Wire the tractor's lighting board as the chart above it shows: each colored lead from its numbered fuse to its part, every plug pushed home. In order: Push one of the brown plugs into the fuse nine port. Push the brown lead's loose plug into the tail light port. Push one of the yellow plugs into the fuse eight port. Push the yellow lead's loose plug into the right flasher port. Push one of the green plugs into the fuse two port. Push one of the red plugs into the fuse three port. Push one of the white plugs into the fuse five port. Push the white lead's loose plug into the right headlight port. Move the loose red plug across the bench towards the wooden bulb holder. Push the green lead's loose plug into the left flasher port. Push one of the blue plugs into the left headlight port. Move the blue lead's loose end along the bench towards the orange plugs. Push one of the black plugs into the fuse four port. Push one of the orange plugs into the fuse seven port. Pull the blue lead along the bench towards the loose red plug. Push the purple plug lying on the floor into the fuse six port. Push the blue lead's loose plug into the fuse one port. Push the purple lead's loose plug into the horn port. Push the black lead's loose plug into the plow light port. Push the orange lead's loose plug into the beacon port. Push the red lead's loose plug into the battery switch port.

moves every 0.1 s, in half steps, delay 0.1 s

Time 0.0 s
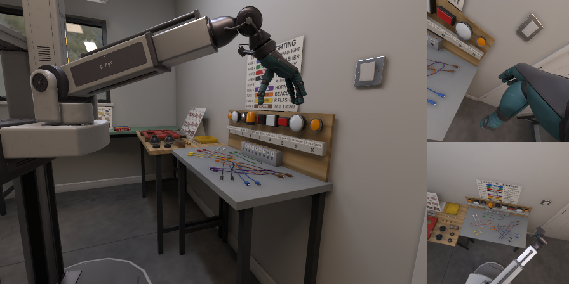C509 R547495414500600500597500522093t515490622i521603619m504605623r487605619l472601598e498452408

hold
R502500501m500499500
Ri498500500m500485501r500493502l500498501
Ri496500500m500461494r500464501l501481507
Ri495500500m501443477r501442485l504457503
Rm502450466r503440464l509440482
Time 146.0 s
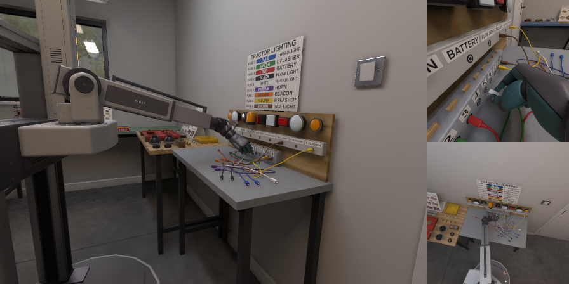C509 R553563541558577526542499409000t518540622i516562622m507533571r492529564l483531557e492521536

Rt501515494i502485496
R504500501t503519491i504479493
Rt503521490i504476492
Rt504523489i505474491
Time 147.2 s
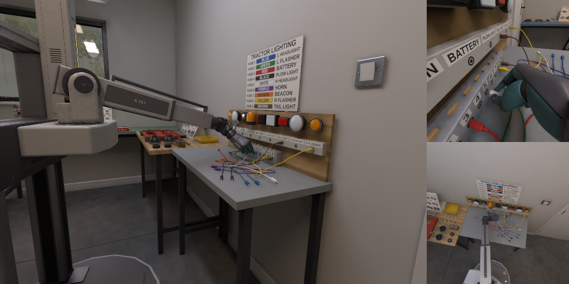C509 R554562541558577526542499409000t516541621i516562622m507533570r492529564l483531557e493520536

R515504510i502473490
R512504514t510520490i501476491
R512504514i504478493
R514504515t513520490
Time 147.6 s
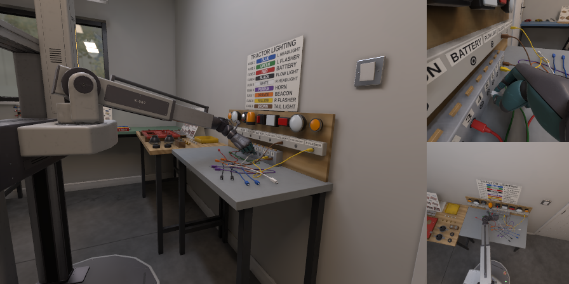C509 R555562542558577525541499409000t512542620i516562622m507533570r492529564l483531557e494521537

Rt503520490i504475491
R509500501t500520491i503477492
R509500497
R509502497t504519491
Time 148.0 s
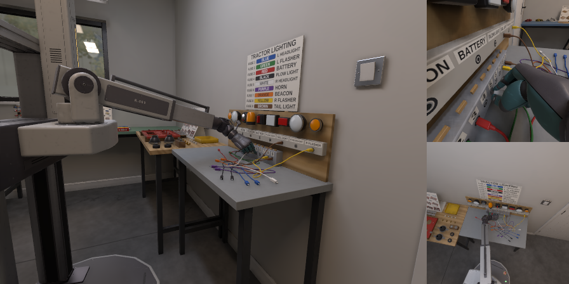C509 R556563543558577526542499409000t514541621i519561622m507533570r492529564l483531557e495521538

Ri503479493
R504500498t506518492
Ri503480493
Ri503480494
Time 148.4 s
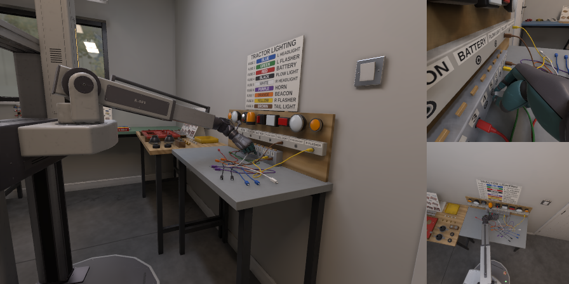C509 R557563543558577526542499409000t511540621i516561622m507533570r492529564l483531557e496521538

hold
Rt506521490i504477492
Rt506520491i503480493
R500500500t506518493i503481494
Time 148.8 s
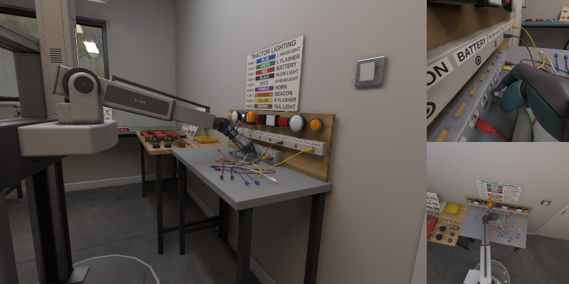C509 R557563543558577526542499409000t511540621i516560622m507533570r492529564l483531557e496521538

R494500498i503482494
R491500496t506517493i503483494
R492498494t504512496i501489497
R493498495t504509497i500492498
